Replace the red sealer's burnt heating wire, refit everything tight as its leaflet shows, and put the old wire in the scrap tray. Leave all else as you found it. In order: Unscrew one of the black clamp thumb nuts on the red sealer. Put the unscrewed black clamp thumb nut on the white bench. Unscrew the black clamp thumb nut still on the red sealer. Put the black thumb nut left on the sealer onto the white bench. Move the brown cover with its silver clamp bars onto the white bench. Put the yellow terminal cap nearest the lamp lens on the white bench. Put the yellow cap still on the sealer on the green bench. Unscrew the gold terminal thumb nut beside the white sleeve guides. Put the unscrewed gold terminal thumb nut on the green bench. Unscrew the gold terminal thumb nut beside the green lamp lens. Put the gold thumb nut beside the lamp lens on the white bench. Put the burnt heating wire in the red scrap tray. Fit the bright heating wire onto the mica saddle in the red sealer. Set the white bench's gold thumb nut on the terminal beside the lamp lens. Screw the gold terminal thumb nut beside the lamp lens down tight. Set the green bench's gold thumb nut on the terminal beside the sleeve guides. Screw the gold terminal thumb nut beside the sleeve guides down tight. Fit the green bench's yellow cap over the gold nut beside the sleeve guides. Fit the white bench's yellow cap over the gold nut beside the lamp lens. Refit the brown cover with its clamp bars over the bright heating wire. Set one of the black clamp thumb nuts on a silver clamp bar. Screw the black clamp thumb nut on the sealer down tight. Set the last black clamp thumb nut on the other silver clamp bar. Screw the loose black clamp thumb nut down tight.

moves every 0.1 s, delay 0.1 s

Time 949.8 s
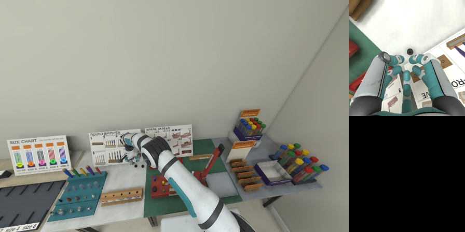C536 R424713383500600500488500599029t500477647i521493646m513518646r487518646l479494646e488599321

R501512499
R501510499
R501506499
hold
hold
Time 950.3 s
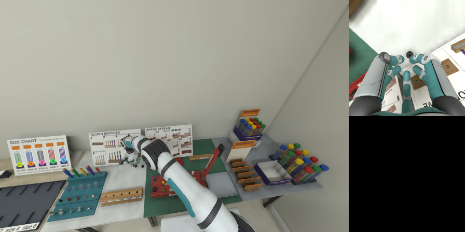C536 R423719383500600500488500599030t500477647i521493646m514519647r487518647l479493646e487605322

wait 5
R500510500
R499522502
R498532503
R498533504
R499527502
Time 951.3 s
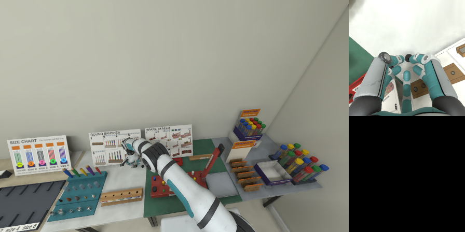C536 R422728384500600500488500599030t500477647i521493646m514519647r487518647l479493646e486613323

R499517501
R500507500
hold
hold
Rt500502500i499500501m499498500r501499500l501500501
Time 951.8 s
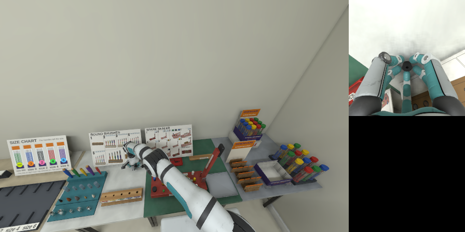C536 R422737385500600500488500599030t500477647i521493646m514519647r487518647l479493646e486623324

R501499499t500505500i496501501m497496500r503496500l504501501
Rt500505500i495501500m497496500
Rt500505500i494502500m497495500r503496500l506502500
Rt500505500i494502500m497495500l506502500
Rt500502499i497501499m498498499r502498499l503501499
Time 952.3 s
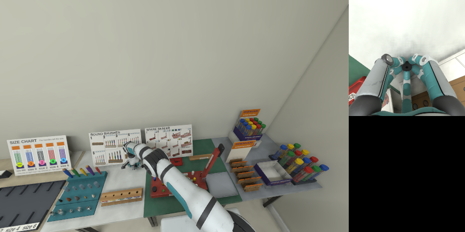C536 R422736385500600500488500599022t500482647i518494647m511515647r489516647l482494647e486622324

Rt500506496i491503494m494493494r506492494l509503494
Rt500511493i484505489m490487489r510486490l516505489
Rt500513492i481506487m489484488r512484488l519505488
Ri482506489r511485489l518505489
R501497499i483507490m489485490
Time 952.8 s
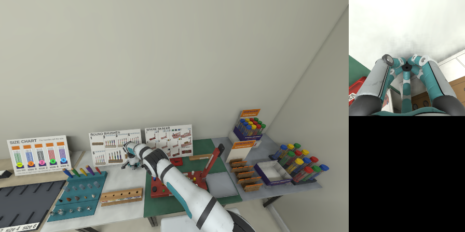C536 R422737385500600500488500599018t500483646i516494646m510514646r489514646l484495646e486623324

R501493499t500512494r512486490
R501488499
R501482499
R501478499
R501478499
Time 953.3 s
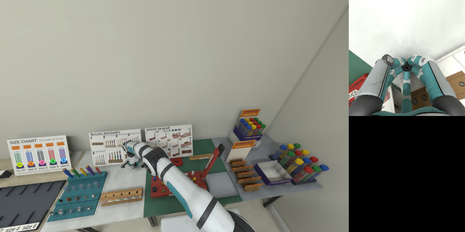C536 R422732385500600500488500599018t500483646i516494646m510514646r489514646l484496646e486619323

R501481499
R501489499
Ri483508490l518503490
R502499499
hold
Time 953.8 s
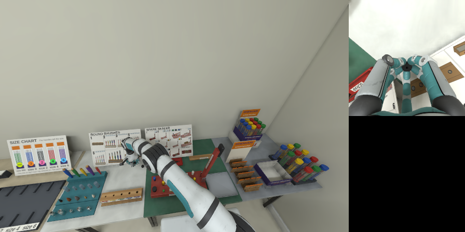C536 R421725385500600500488500599018t500483646i516494646m510514646r489514646l484495646e486613323

R502496499500498500500
R503485499500492500500
R506472498500483500500
R515463495500471500500
R526462492500461500500
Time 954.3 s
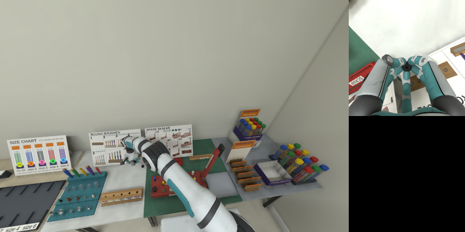C537 R423720385500600500475500597018t500483646i517494647m510514646r489514646l484495646e487607322

R538470489500457500500
R546483486500456500500
R550493485499456500500
R551497485499456499500
R552499485500456499500
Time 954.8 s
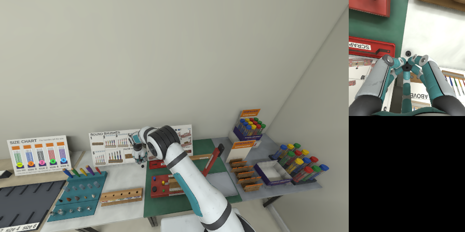C536 R442708380499600500415499552018t500483646i517494647m510514646r489514646l484495646e497582320

R551499485500455500500
R551498485500455500500
R551498485500456499500i483508489r513487490
R551499485500456499500
R551499485500455499500
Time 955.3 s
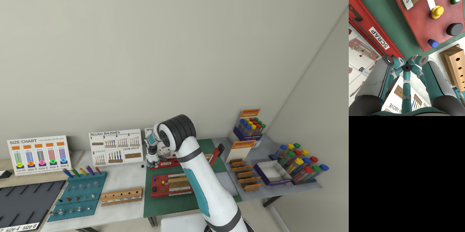C536 R470707372499600500404499473018t500483646i517494647m510514646r489514646l484495646e509568317

R551499485500455500500
R551499485500456500500
R551499485500456499500
R550500486500456499500
R544507487500458500500
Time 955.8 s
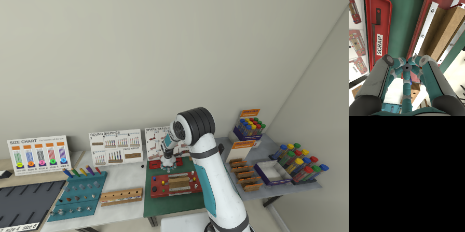C536 R497707365500600500455500411018t500484646i517495646m510514646r490514646l484495646e522559315

R536515489500463500500
R522520493500473499500
R508519497500484499500
R502511499
R501503499500498500500
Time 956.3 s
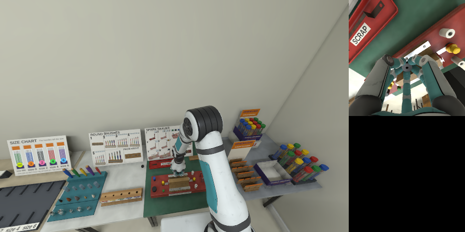C536 R512715361501600499511499401018t500484646i517495646m510514646r490514646l484495646e527561320

hold
hold
R501502500
R500505500
R501507500
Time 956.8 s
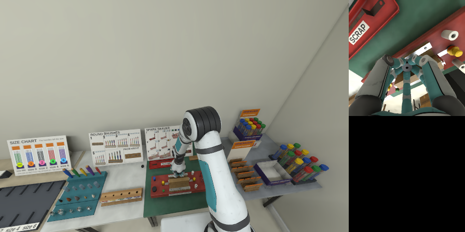C536 R512717361501600499513499401018t500484646i517495646m510514646r490514646l484495646e527562321

R501507500
R501506499
R501506499
hold
hold
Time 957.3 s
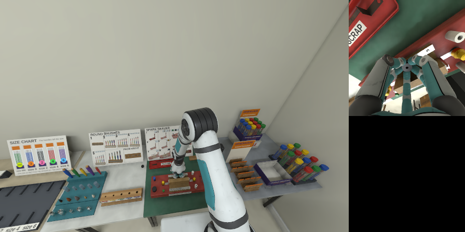C536 R512721361501600499513499401018t500484646i517495646m510514646r490514646l484495646e526565323

R501499499
hold
Rt500509495i487506492m492488492r511490493l513503493
Rt500503499i495502498m497496498r504497498l505501498
Rt500499500i501500500m500501500r500501500l499500500
hold
Rt500499499m500500499r500501499
Ri501500499m501500499r500501499l500499499
Rt500497500i502499500m502502500r498503500l498499500
Rt500498500i502499500r498503500
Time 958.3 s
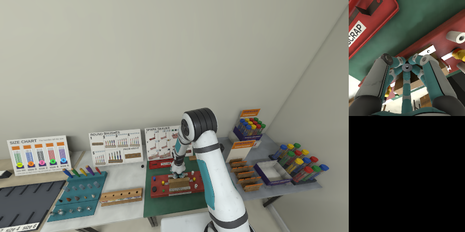C536 R512721361501600499513499401022t500481646i519494647m511516646r488515646l482495646e526565323

R501498499m502503500r498503500l498499500
R501491498r498503500
R501485498r499503501
R501488498
Rt500499500m499500500r501500500
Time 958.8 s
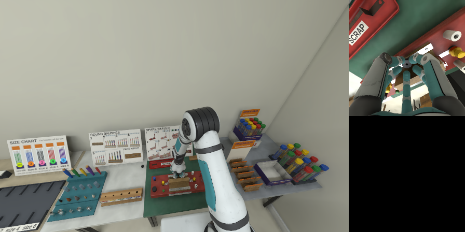C536 R512717361501600499513499401028t500480646i520493647m513518646r486518646l480494646e526563321

R501499500m499499500r501499500
Rt500499501
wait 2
Rt500503500i496501500m499498500r502498500l503501500
R501499499500501500500t500506500i495502500m497495500r504495500l505501500
Ri495502500m498496500r503496500
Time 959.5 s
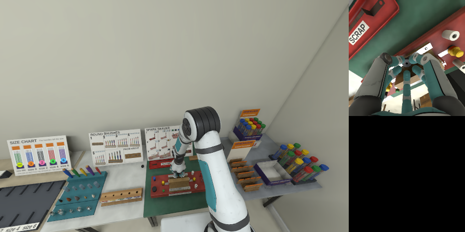C536 R512717361501600499513499401026t500479647i520493647m512517646r487517647l480494647e527562321

Rt500506500i494502500m497496500r503496500l505501500
Rt500505500i495502500m497496500r503496500l505501500
R501499500501501500500t500502500i498501500m498498500r502498500l503501500
Rt500504498i494502497m497496497r503495497l505502497
Rt500501500i499500500m499498500r501498500l502501500
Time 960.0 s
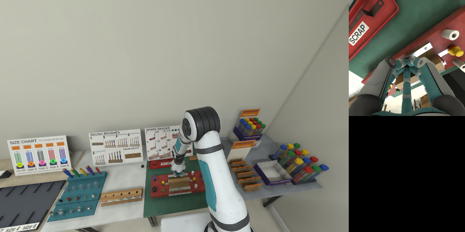C536 R512717361501600500511500401011t500487647i513496647m508512647r492512647l487496647e527562321

Ri499500500
R501500499500501500500
hold
R501500499
R501504499
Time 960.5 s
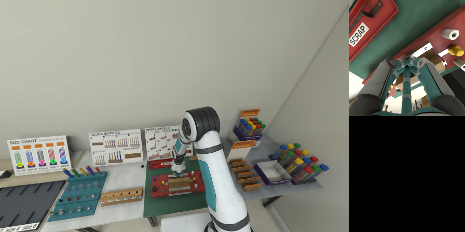C536 R512717361501600500510500401009t500488647i512496647m508510647r493510647l488496647e526562321

R501508499500504500500
R501507499500522500500
R501507499500542500500
R501507499500552500500
R501507499500554500500m498499499
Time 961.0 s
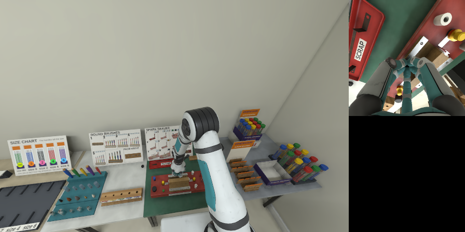C536 R511718361501600500469500405009t500488647i512496647m508511647r493510647l488497647e526563322

R501506499500554501500m499499499
R501506499500554501500r499499500
R501506499500554500500
R501506499499554500500i498501500
R501506499499554500500
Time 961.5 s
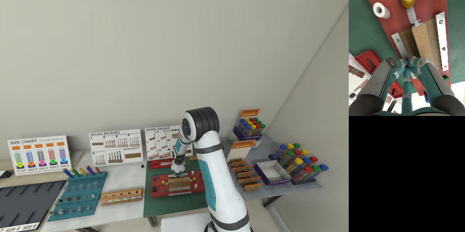C536 R511718361500600500404500473009t500488647i512496647m508511647r493510647l488496647e526563322

R501506499500554500500
R501507499500554500500i498501499l501499500
R501507499500554500500r499498500
R501506499500554500500
R501506499500553500500
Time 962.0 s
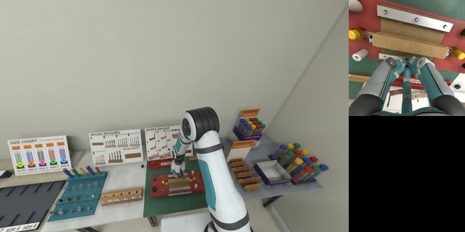C536 R511718361500600500425500566009t500488647i512496646m508510647r493510646l488496647e526563322

R501506499500552501500
R501506499500552501500
R501506499500552500500i498502499l501500500
R501506499500552500500r498499500
R501506499500552500500
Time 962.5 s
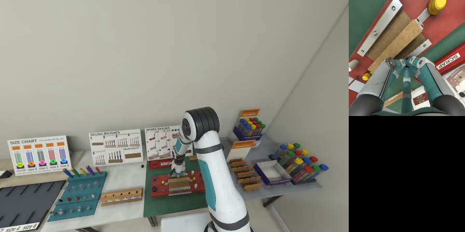C536 R511718361500600500511500599009t500488647i511496646m508510647r493509646l488496646e526563322

R501506499500552501500i498502500
R501506499500551501500
R501506499500551500500r498499500l501500500
R501506499500552500500
R501506499500552500500i499502500r499500500
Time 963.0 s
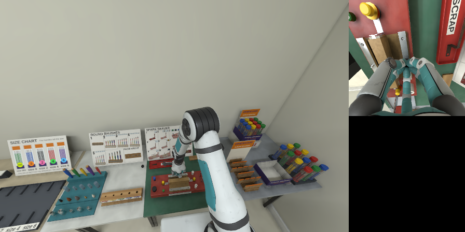C536 R511718361500600500587500549009t500488647i511496646m508511647r493510646l488496647e526563322

R501506499500552500500r500500501
R501506499500553500500i500501500r501500500
R501506499500554500500
R501506499500554500500
R501506499500552500500i500501500l502499500
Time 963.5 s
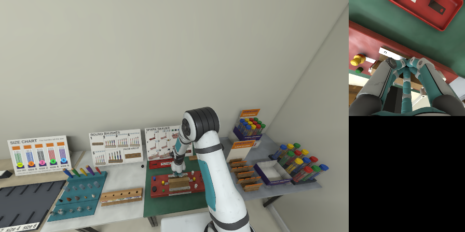C536 R511718361500600500590500456009t500488647i511497646m508511647r493510646l488497646e526563322

R501506499500534500500r500499500
R501506499500514499500
hold
R502506499500500500500
Ri501500500
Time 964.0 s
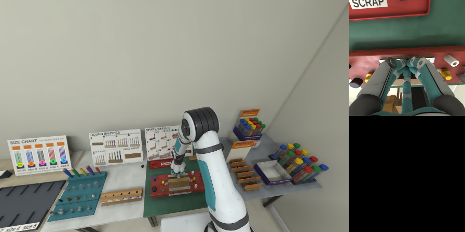C536 R511718361501600500565499424010t500488647i511497646m508511647r493510646l489497646e526563322

Rl501498500
hold
R502501499r499499501l501498501
R502496500500498500500i500500501
R501495500500480500500
R501497499500460500500i499500500l500500499
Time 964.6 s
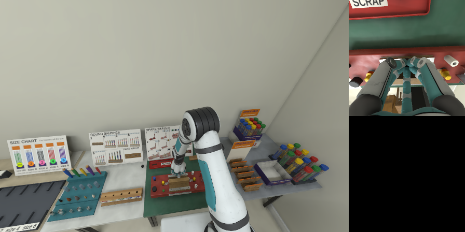C536 R512718361501600500566499425009t500488647i512497647m508511647r493510647l489496647e527562321

R501499498501449500500r500500499l500501499
R501499499501447500500
R501499499500447500500
R501499499500448500500
R501500499500449500500
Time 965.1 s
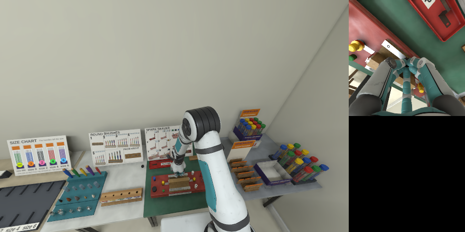C536 R512717361501600501600499503010t500487647i512496647m508511647r492510647l488496647e527562320

R501500499500449500500
R501499500500449500500
R501499500500449500500
R501499499499449500500
R501500499499449500500
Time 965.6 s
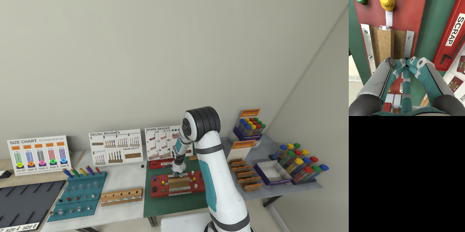C536 R512717361500600501556499583010t500487647i512496647m508511647r492510647l488496647e527562320

R501500499500450501500
R501499499500450501500
R501499500500449500500
R501499500500448500500
R501499499500448500500
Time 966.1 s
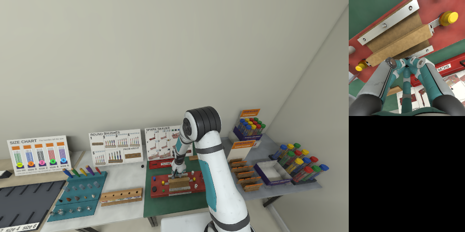C536 R512717361499600500466500594010t500487647i512496647m508511647r492510647l488496647e527562321

R501499499500447500500
R501500499500447500500
R501500499500447500500
R501499499500447500500
R501499499500447500500
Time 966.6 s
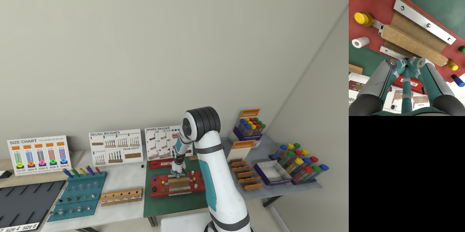C536 R512717361500600499403500524010t500487647i512496647m508511647r492510647l488496647e527562321

R501499500500447501500
R501499500500446501500
R501499499501446500500
R501499499501447500500
R501499499500447500500
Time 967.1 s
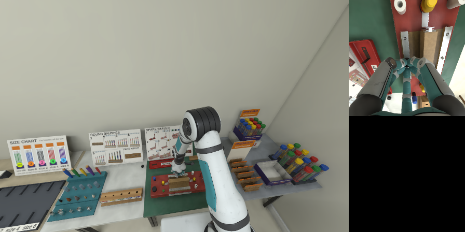C536 R512717361500600499427500431010t500487647i512496647m508511647r492510647l488496647e527562321

R501499499500447500500
R501500499500448500500
R501504499500465500500
R501508499
R501507500500515500500
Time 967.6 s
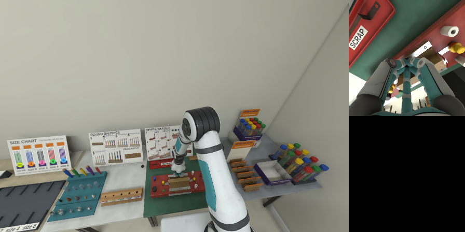C536 R512718361501600500507499400010t500487647i512496647m508511647r492510647l488496647e526563321

R501506499500539500500
R501506499500551500500r500499500
R501506499500554500500
R501506499500555500500
R501506499500555500500
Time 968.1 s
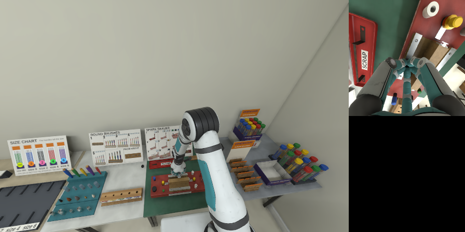C536 R511718361501600499447500415009t500488647i512496647m508511647r493511646l489497646e526563322

R501506499500555500500r500498500
R501506499500555500500i499500500l500499501
R501506499500555501500r500498501
R501506499500555501500i499500500
R502506499500554500500
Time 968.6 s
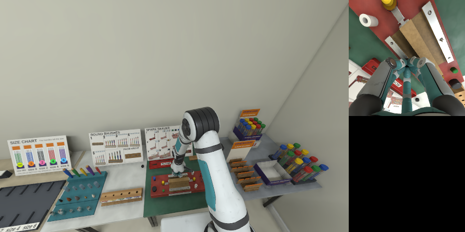C536 R511718361500600500400500499009t500488647i512496647m508510647r494510646l489496646e526563322

R502506499500554500500
R502506498500555500500r498500500
R502506498499554500500i499501500
R501506498499553500500
R501506499500553500500i499501500l499500501
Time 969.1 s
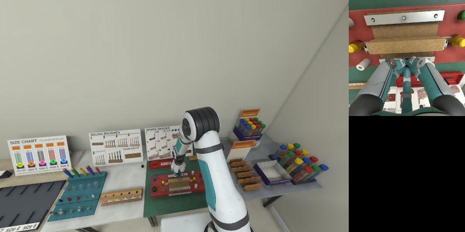C536 R511718361500600500443499582009t500487647i511496646m508510647r494510646l489496647e526563322

R501506499500553500500
R501506499500552501500
R501506499500552501500
R501506499500552500500
R501506499500552500500
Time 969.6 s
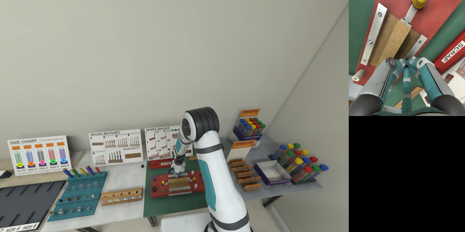C536 R511718361500600501534499594009t500487647i511496646m508510647r493510646l489496647e526563322

R501506499500553500500
R501506499500553501500l499499501
R501506499501552500500
R501506499501552500500
R501506499500553500500i500501501
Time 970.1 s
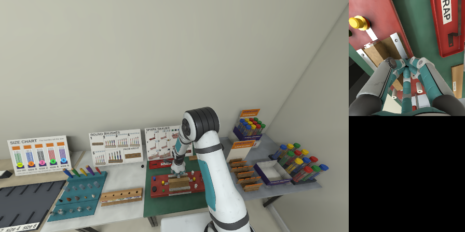C536 R511718361501600500596499527009t500488647i511496646m508510647r493510646l489497646e526563322

R501506499500555500500
R501506499500555500500
R501506499500554500500
R501506499500539500500l499498501
R501506499500518500500i501500500
